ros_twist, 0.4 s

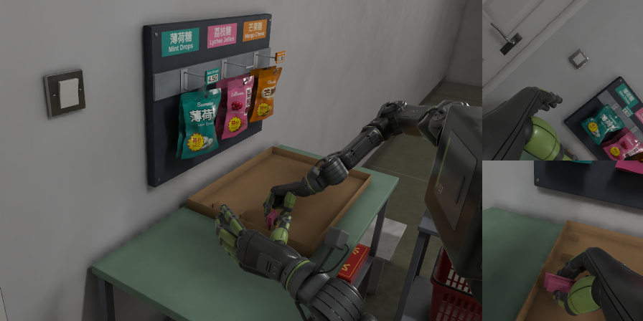R 445 -263 44, 26 40 -88, 91 -41 8, 5, tips 15 36 124, 24 56 126, 6 56 125, -10 43 58, -21 41 53. L 458 129 290, 23 -97 2, -97 -23 -10, 96, tips 15 12 123, 21 -106 124, 4 -106 125, -13 -107 122, -28 -104 102. Base. Camera 395 786 699, 13 -90 -41, -98 -17 6

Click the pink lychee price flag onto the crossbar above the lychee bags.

right_twist: {linear: {x: -0.002, y: 0.003, z: -0.001}, angular: {x: -0.07, y: -0.11, z: -0.03}}
right_gripper: {position: 0.000}
right_thumb: {thumb_x: 0.000, thumb_y: 0.000, thumb_z: 0.000}
right_index: {index_x: 0.000, index_y: 0.000, index_z: 0.000}
right_middle: {middle_x: 0.000, middle_y: 0.000, middle_z: 0.000}
right_ring: {ring_x: 0.000, ring_y: 0.000, ring_z: 0.000}
right_little: {little_x: 0.000, little_y: 0.000, little_z: 0.000}
left_twist: {linear: {x: 0.000, y: 0.000, z: 0.000}, angular: {x: 0.00, y: 0.00, z: 0.00}}
left_gripper: {position: 0.096}
left_thumb: {thumb_x: 0.000, thumb_y: 0.000, thumb_z: 0.000}
left_index: {index_x: 0.000, index_y: 0.000, index_z: 0.000}
left_middle: {middle_x: 0.000, middle_y: 0.000, middle_z: 0.000}
left_ring: {ring_x: 0.000, ring_y: 0.000, ring_z: 0.000}
left_little: {little_x: 0.000, little_y: 0.000, little_z: 0.000}
cmd_vel: {linear: {x: 0.000, y: 0.000}, angular: {z: 0.000}}
